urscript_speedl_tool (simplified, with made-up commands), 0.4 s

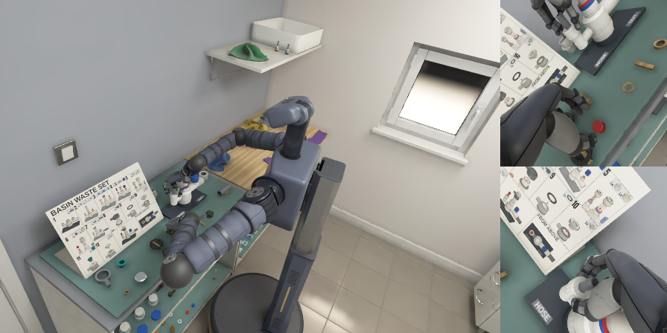R -221 996 1126, 1 100 -1, -99 1 16, 31, tips 15 23 124, 24 70 126, 6 69 125, -10 43 56, -22 41 51. L -156 1057 922, 0 100 0, 61 0 -79, 39, tips 15 -20 124, 24 -74 125, 6 -74 126, -10 -40 66, -21 -39 59. Base. Camera 1131, 8 57 82, 99 -14 0

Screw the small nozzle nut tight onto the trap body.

right: speedl(in_tool([0.000, 0.000, 0.002, -0.02, 0.00, 1.24]), a=5)
right: rq_move(212)
right: set_thumb([0.000, 0.000, 0.000])
right: set_index([0.000, 0.000, 0.000])
right: set_middle([0.000, 0.000, 0.000])
right: set_ring([0.000, 0.000, 0.000])
right: set_little([0.000, 0.000, 0.000])
left: speedl(in_tool([0.000, 0.000, 0.000, 0.00, 0.00, 0.00]), a=5)
left: rq_move(151)
left: set_thumb([0.000, 0.000, 0.000])
left: set_index([0.000, 0.000, 0.000])
left: set_middle([0.000, 0.000, 0.000])
left: set_ring([0.000, 0.000, 0.000])
left: set_little([0.000, 0.000, 0.000])
set_base([0.000, 0.000, 0.000])
